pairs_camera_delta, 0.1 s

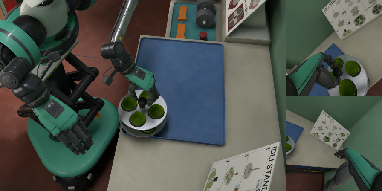R -192 100 877, 1 61 79, 85 42 -33, 96, tips 15 -12 123, 21 106 124, 4 106 125, -13 107 122, -28 104 102. L -2 14 1167, 0 62 79, -95 -23 18, 35, tips 15 -22 124, 24 -72 125, 7 -72 125, -10 -40 66, -21 -39 59. Base. Camera 1073, -1 -61 -79

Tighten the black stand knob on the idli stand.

R: position x=+0 y=+0 z=+0 rotation rx=+0.0 ry=+0.0 rz=+0.0 | L: position x=-1 y=+0 z=+1 rotation rx=+0.5 ry=-9.5 rz=-12.9 grip=-9 thumb thumb_x=+0 thumb_y=-5 thumb_z=+0 index index_x=+0 index_y=+5 index_z=+0 middle middle_x=+0 middle_y=+5 middle_z=+0 ring ring_x=+0 ring_y=+0 ring_z=-1 little little_x=+0 little_y=+0 little_z=+0 | base forward=+0 left=+0 turn_left=+0.0
